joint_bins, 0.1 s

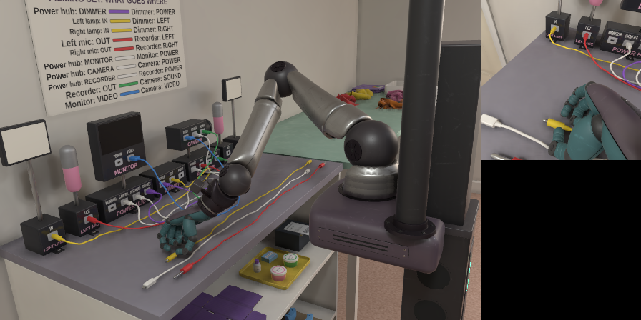R joints 26 69 61 126 32 -47 -36, 450 257 9, 0 50 -87, 100 -1 0, 8, tips 18 30 106, 18 64 107, 6 43 74, -10 40 66, -21 39 60. Torso joints 622. Base. Camera -188 905 519, 53 -80 -30, -84 -54 -5

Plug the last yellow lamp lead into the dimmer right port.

127 130 127 127 126 127 129 2 128 128 128 128 128 128 128 128 128 128 128 128 128 128 128 128 128 128 128
